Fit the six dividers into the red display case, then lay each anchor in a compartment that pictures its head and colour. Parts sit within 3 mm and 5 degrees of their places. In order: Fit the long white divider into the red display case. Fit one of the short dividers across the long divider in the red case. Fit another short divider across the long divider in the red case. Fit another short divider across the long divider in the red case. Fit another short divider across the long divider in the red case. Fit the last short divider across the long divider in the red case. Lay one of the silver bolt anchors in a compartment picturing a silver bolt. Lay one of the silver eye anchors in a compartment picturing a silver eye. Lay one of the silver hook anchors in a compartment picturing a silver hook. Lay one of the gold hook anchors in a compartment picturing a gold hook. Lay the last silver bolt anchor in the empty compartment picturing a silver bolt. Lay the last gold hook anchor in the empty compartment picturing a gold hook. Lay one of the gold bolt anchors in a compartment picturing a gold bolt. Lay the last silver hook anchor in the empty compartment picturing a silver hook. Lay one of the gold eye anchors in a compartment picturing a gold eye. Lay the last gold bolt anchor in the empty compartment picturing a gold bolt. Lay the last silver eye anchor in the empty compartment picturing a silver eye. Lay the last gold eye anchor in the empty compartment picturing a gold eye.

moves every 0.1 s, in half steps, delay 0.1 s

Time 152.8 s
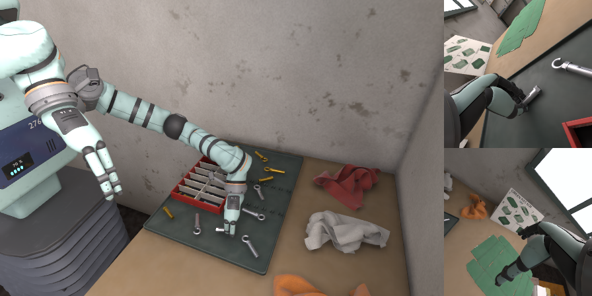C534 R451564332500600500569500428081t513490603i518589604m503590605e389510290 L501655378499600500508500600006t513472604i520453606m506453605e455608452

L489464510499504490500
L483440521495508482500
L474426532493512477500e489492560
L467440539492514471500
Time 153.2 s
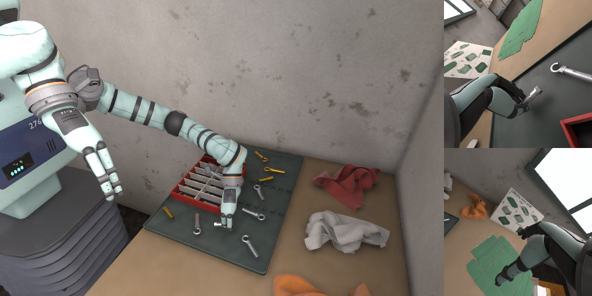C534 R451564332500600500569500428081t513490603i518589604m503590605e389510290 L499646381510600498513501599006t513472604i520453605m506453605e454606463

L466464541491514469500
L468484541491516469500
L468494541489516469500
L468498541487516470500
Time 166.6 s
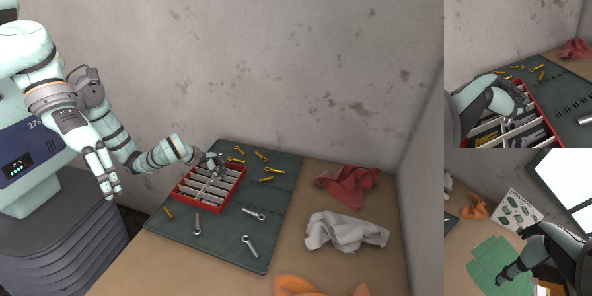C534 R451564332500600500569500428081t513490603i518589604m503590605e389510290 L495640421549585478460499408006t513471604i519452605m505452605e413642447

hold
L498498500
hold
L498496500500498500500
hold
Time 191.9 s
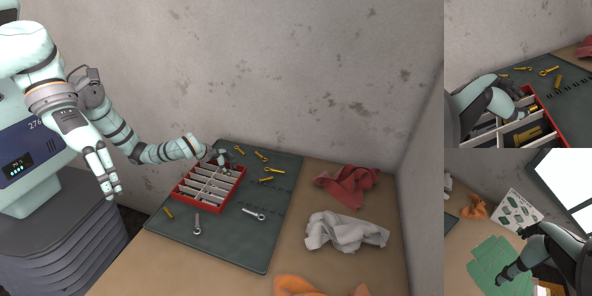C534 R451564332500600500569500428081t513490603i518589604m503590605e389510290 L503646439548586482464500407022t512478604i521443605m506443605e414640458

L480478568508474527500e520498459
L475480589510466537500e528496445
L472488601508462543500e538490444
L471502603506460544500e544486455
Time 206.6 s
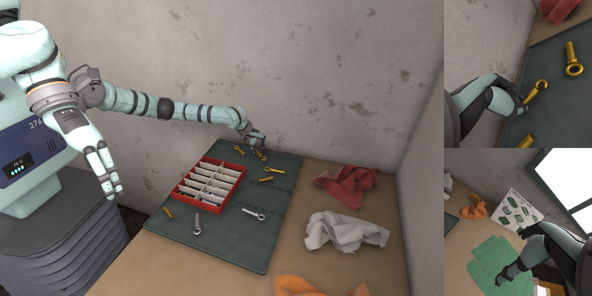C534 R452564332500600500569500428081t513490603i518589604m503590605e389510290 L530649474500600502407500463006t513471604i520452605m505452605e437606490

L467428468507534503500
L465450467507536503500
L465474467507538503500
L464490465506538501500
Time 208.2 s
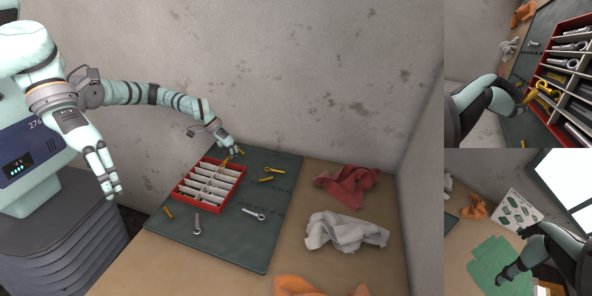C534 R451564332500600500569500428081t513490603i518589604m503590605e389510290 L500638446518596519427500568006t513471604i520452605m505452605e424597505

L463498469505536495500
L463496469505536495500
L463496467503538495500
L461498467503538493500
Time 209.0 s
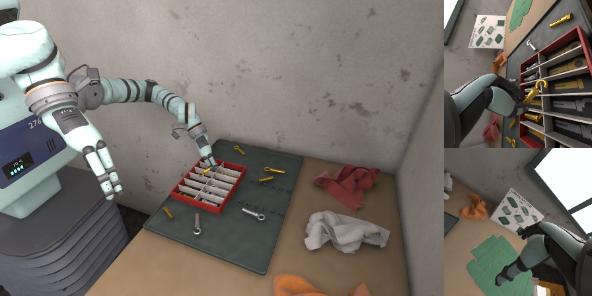C534 R451564332500600500569500428081t513490603i518589604m503590605e389510290 L485638432536593509474500597006t513471604i520452605m505452605e420595508

L463498469501538492500
L463496469501536492500
L463496469499536492500
L463496469499538492500
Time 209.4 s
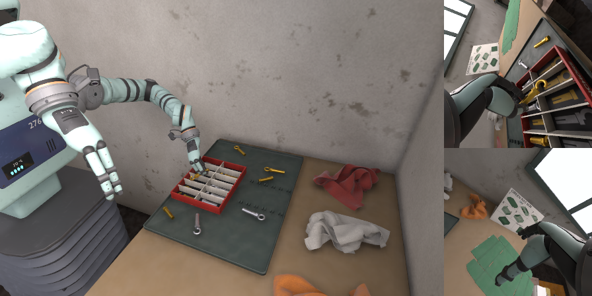C534 R451564332500600500569500428081t513490603i518589604m503590605e389510290 L478638425543590499503500600006t513471604i520452605m505452605e420595508

L463498471499538494500e503508495
L463498471499536494500
L465498469497536492500
L467498470497536492500
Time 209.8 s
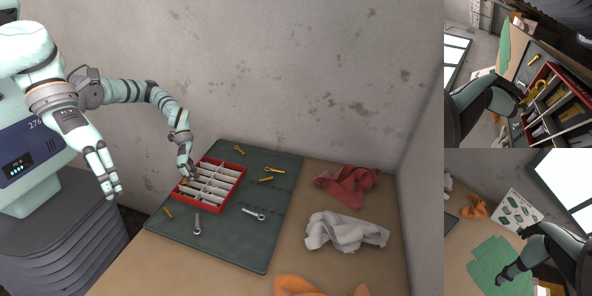C534 R451564332500600500569500428081t513490603i518589604m503590605e389510290 L471638418546587485531500595006t513471604i520452605m505452605e421596507

L470500476497530494500
L477504483497522496500
L486506490500514498500t501482493
L493506495500506500500
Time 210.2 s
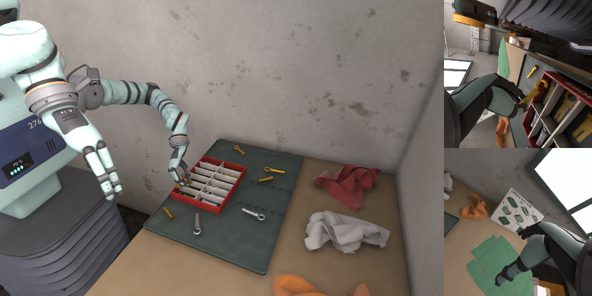C534 R451564332500600500569500428081t513490603i518589604m503590605e389510290 L466639414546586475547500588006t513471604i520452605m505452605e422598506

hold
hold
hold
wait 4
L498498500498498500500
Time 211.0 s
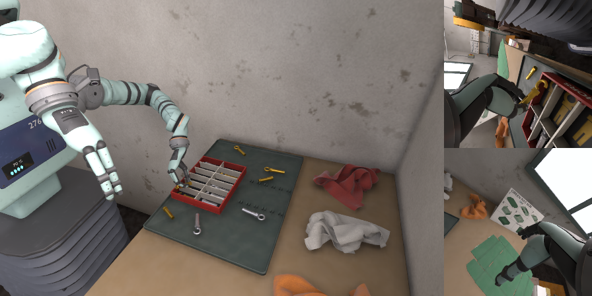C534 R451564332500600500569500428081t513490603i518589604m503590605e389510290 L466640414545586475547501588006t513471604i520452605m505452605e422599506

L498504500496498501500
L496512501496498501500
L496520501
L498522498
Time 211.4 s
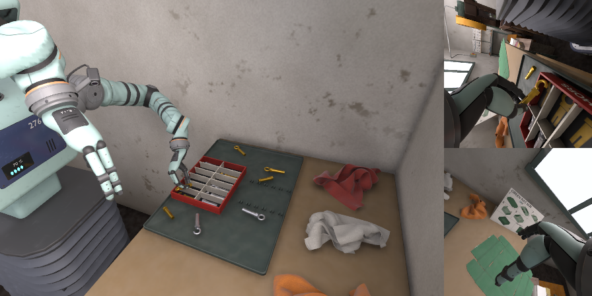C534 R451564332500600500569500428081t513490603i518589604m503590605e389510290 L466643414545585474546503589006t513471604i520452605m505452605e419601505

L498518498
L498512498
L498508500
hold
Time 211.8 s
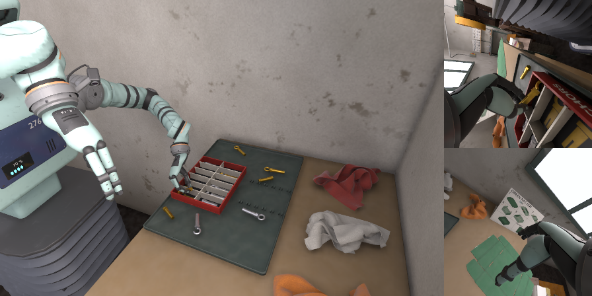C534 R451564332500600500569500428081t513490603i518589604m503590605e389510290 L466647414545585474546503589006t513471604i520452605m505452605e419603505

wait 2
L498498498t500491497i499505498m500505498
Lt500501500i500501500m500501500
Li500499500m500499500
Lt500501500i500498500m500498500
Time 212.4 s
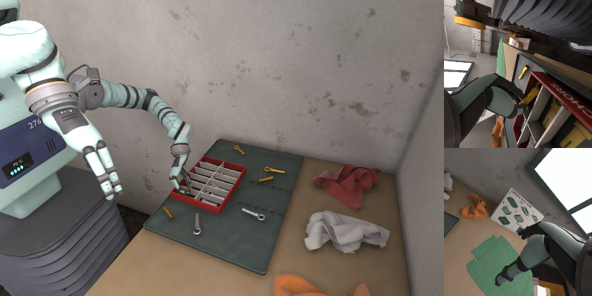C534 R451564332500600500569500428081t513490603i518589604m503590605e389510290 L466647414545585474546503589009t513473604i520451605m505452606e418604505

Lt500501500i500497500m500497500
Lt500504500i500495500m500494500
Lt500505500i500493500m500493500
hold
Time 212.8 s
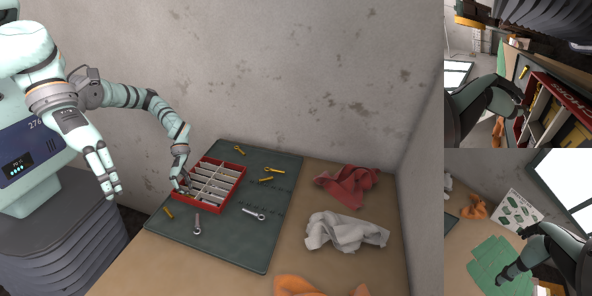C534 R451564332500600500569500428081t513490603i518589604m503590605e389510290 L466647414545585474546503589015t513475604i520447605m505447606e419604505

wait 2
Lt500501500
Li501499500
L498496498
L498494498
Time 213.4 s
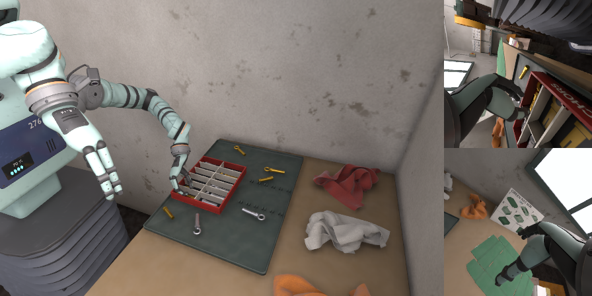C534 R451564332500600500569500428081t513490603i518589604m503590605e389510290 L466647414545585474546503589022t512478604i520443605m505443606e419604505

L495492495502504502500
L490490487505508509500
L481490466513518520500
L471488444525530533500
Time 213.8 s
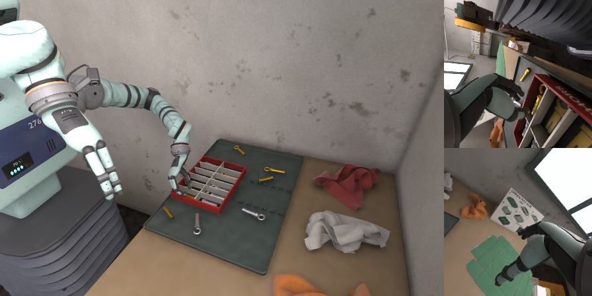C534 R451564332500600500569500428081t513490603i518589604m503590605e389510290 L464646410537590475552502585023t512478604i520443605m505443606e425602502

L465492430534538539500
L463504425538542541500
L466514436535536533500
L475516457525524521500
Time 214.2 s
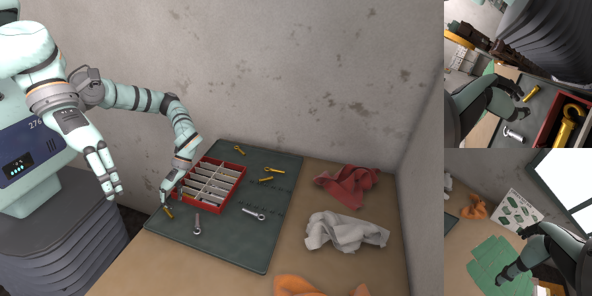C534 R452564332500600500569500428081t513490603i518589604m503590605e389510290 L456648396505600495574500568023t512478604i520443605m505443606e448602480

L485510478512512510500
hold
L496498501
L498498500500500500500
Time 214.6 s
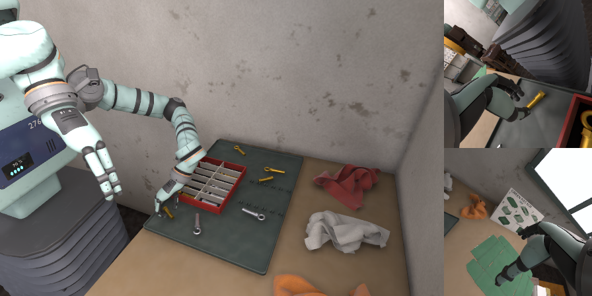C534 R451564332500600500569500428081t513490603i518589604m503590605e389510290 L454650394500600500577500564023t512478604i520443605m505443606e451602475

hold
L500502498
L502508500
L502514500
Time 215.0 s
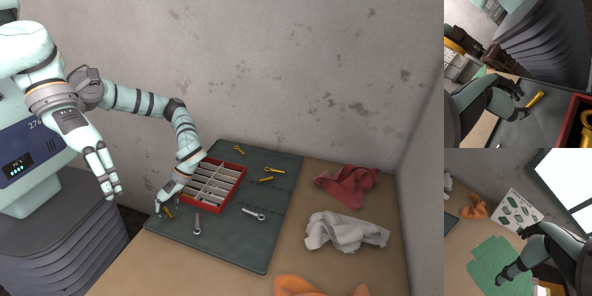C534 R451564332500600500569500428081t513490603i518589604m503590605e389510290 L454651393500600500577500563023t512478604i520443605m505443606e451603474

L500520500
L498518500
L498512500500502500500
L498506500
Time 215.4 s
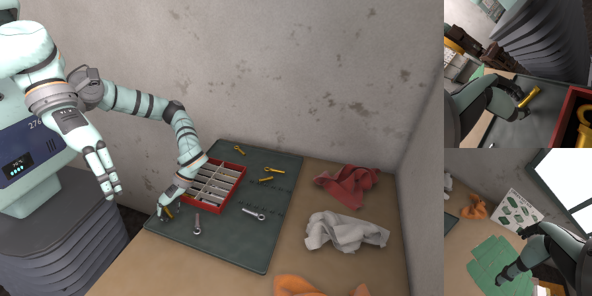C534 R451564332500600500569500428081t513490603i518589604m503590605e389510290 L454655394500600500578500563023t512478604i520443605m505443606e450605474

L498502500502500500500
hold
Lm500499500
hold
Lt500495500i500505500m500505500
hold
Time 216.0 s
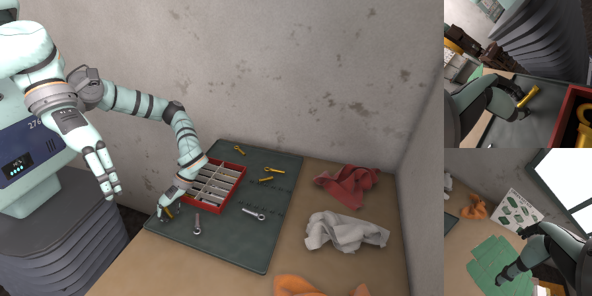C534 R451564332500600500569500428081t513490603i518589604m503590605e389510290 L454655394500600501578500563023t512478604i520443605m505443605e450605473

hold
Lt500495500i499505500m500505500
Lt500495500i500505500m500505500
Lt500494500i500505500m500505500
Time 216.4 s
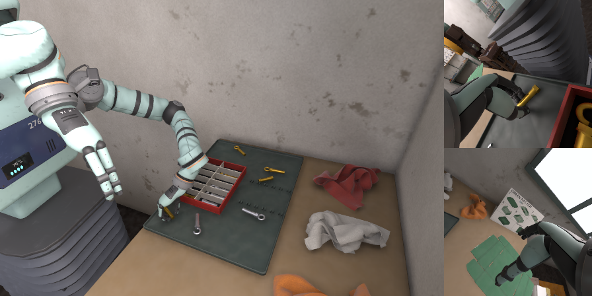C534 R451564332500600500569500428081t513490603i518589604m503590605e389510290 L455655394500600501578500563014t512476605i520449605m505450605e450605473

Lt500493500i500505500m500505500
Li500506500m500505500
Lt501492498i499502499m500502499
Lt501485495i498505498m499504497
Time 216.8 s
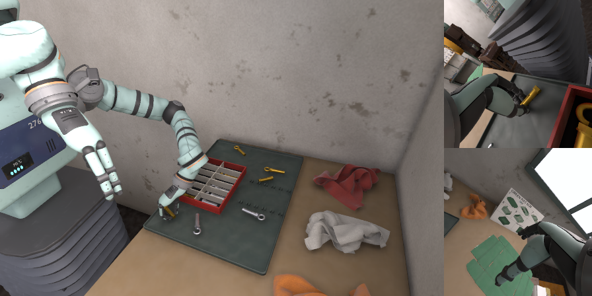C534 R451564332500600500569500428081t513490603i518589604m503590605e389510290 L454655394500600501578499563009t512475606i521453606m506454606e450605473

Lt502478491i498507496m499507495
Lt502477491i498509496m499508495
Li498510496m500509496
hold
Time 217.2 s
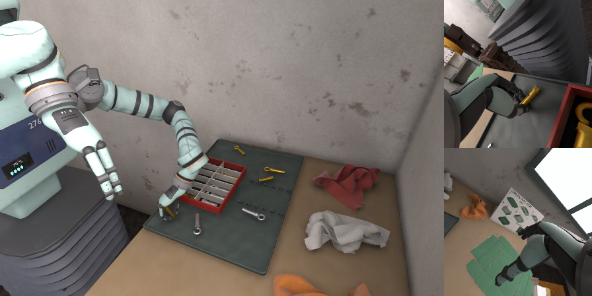C534 R451564332500600500569500428081t513490603i518589604m503590605e389510290 L455655394500600501578499563006t512472605i520453605m505454605e450605473

hold
hold
hold
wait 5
L499486506496498499500
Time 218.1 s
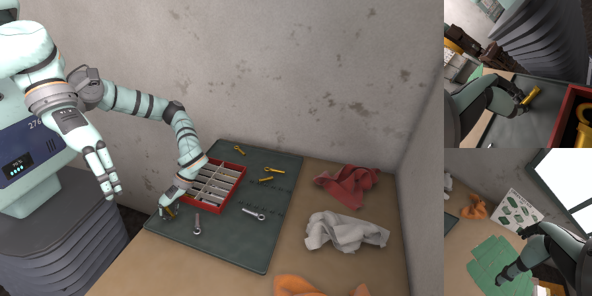C534 R451564332500600500569500428081t513490603i518589604m503590605e389510290 L454655394500600501578500563006t512472605i520453605m507454605e450605473

L502468514493494495500t503479492m498510495
L508440527486490490500e483478549
L512420543482488485500
L514430551479486481500
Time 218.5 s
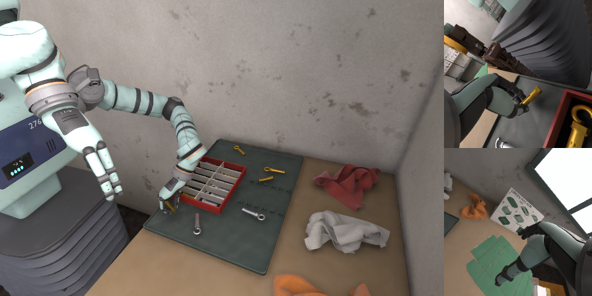C534 R451564332500600500569500428081t513490603i518589604m503590605e389510290 L456646398506600493574500567006t512472605i520453605m506454605e446600484

L514452553476484477500
L516476554476484477500
L516494554478484477500
L516500552478482475500
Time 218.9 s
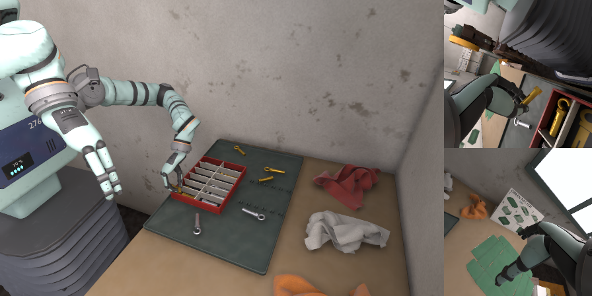C534 R451564332500600500569500428081t513490603i518589604m503590605e389510290 L461638409524594478566501575006t512472605i520453605m506454605e432595501

L514500553480482475500
L514500553480484475500e415508543
L514500551482484472500
L515502548482482472500
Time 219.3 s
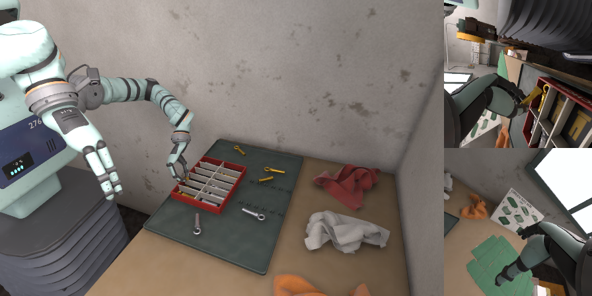C534 R451564332500600500569500428081t513490603i518589604m503590605e389510290 L465638421545584468556502583006t512472605i520453605m506454605e414595510

L515502546484482472500
L512504541488484475500
L509508531491488481500
L505508518494494489500
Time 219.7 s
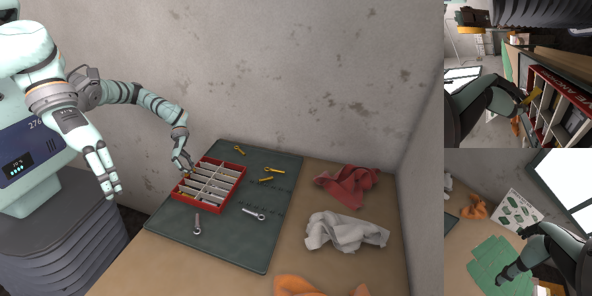C534 R451564332500600500569500428081t513490603i518589604m503590605e389510290 L469639430563570466546502589006t512472605i520453605m506454605e398602512

L499506506
L498502500
Lm498511494
hold
